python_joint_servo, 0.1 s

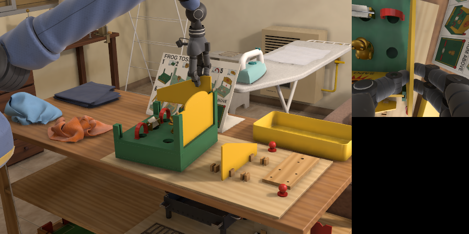R joints -25 123 13 100 -65 24 130, 683 -661 260, 7 0 -100, 97 -21 7, 0, tips 0 -11 176, 15 11 178, -15 11 177. Torso joints 659. Base. Camera -1088 -1122 807, 89 28 -35, 29 -96 -4
arm.servo_j([-0.430, 2.147, 0.219, 1.744, -1.126, 0.426, 2.266])
arm.gripper.move(0.000)
arm.move_thumb(0.000, -0.011, 0.176)
arm.move_index(0.015, 0.011, 0.178)
arm.move_middle(-0.015, 0.011, 0.177)
torso.move(0.659)
base.move(0.000, 0.000, 0.000)

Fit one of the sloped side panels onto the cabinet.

arm.servo_j([-0.430, 2.146, 0.219, 1.744, -1.125, 0.426, 2.265])
arm.move_thumb(0.000, 0.015, 0.161)
arm.move_index(0.015, -0.011, 0.167)
arm.move_middle(-0.015, -0.010, 0.167)
